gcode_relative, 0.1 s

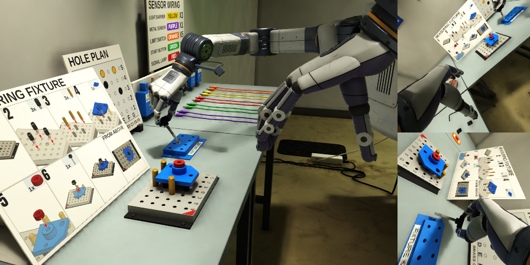R 596 -249 111, 22 -18 -96, 66 75 1, 17, tips 15 24 124, 15 68 125, 7 45 62, -10 43 56, -22 41 51. L 397 338 253, 0 0 -100, -87 50 0, 96, tips 15 12 123, 21 -106 124, 4 -106 125, -13 -107 122, -28 -104 102. Base. Camera 574 743 415, -7 -94 -33, -100 8 -1

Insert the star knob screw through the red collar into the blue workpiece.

T1 G91 G1 X-3.8 Y20.9 Z6.1 A-2.6 B-3.4 C0.2 S2.5
